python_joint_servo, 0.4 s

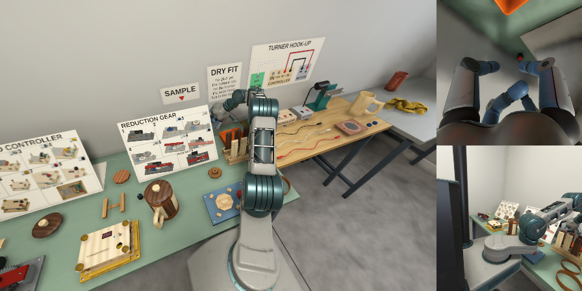R joints 30 -4 50 66 -57 36 -80, 762 -94 119, 43 55 -72, -30 84 46, 53, tips 0 -39 158, 39 0 158, 0 32 158, 25 0 108. Torso joints 581. Base. Camera 15 134 705, 65 -26 -71, -37 -93 0
arm.servo_j([0.532, -0.070, 0.872, 1.145, -0.997, 0.626, -1.405])
arm.gripper.move(0.053)
arm.move_thumb(0.000, -0.039, 0.158)
arm.move_index(0.039, 0.000, 0.158)
arm.move_middle(0.000, 0.032, 0.158)
arm.move_ring(0.025, 0.000, 0.108)
torso.move(0.581)
base.move(0.000, 0.000, 0.000)

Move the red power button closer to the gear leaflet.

arm.servo_j([0.499, -0.046, 1.012, 0.954, -1.116, 0.668, -1.273])
arm.move_ring(0.025, 0.000, 0.105)
